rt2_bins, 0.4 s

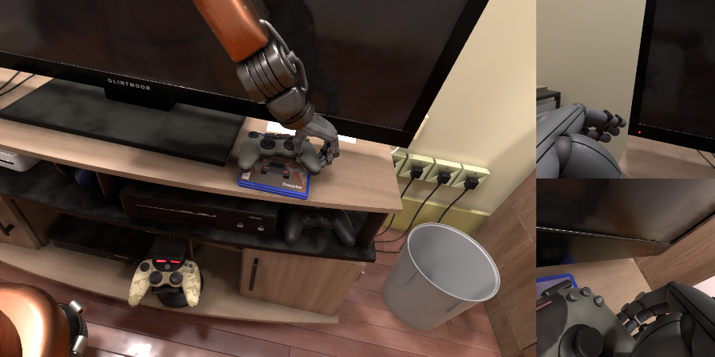R 45 -777 562, 2 -6 -100, -26 -96 6, 30, tips 13 16 104, 18 58 105, 3 58 105, -10 54 102. L 450 112 685, 13 -89 -44, -97 -1 -26, 81, tips 13 10 103, 18 -89 104, 3 -89 105, -11 -90 102. Camera -318 -450 934, 61 -40 -68, -44 -89 12

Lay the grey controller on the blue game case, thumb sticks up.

0 128 128 122 129 129 128 205 125 107 138 129 140 133 128 134 131 128 129 128 128 128 128 128 128 128 0 128 128 128 128 128 128 128 128 128 128 128 128
